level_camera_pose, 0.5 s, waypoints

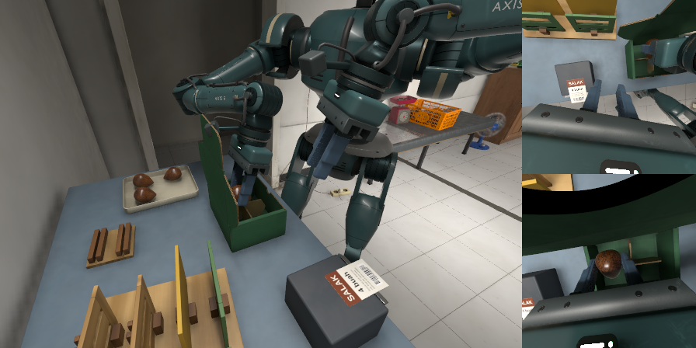R -49 329 450, -25 95 -20, -45 7 89, 42. L 92 197 348, -33 94 -4, -10 1 100, 28. Base. Camera 444, 0 52 85, 100 0 0
R488582363475595480455507589042 L523549337467594496490501600028 B500500500

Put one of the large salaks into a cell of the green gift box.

R487584361474595480455507589038
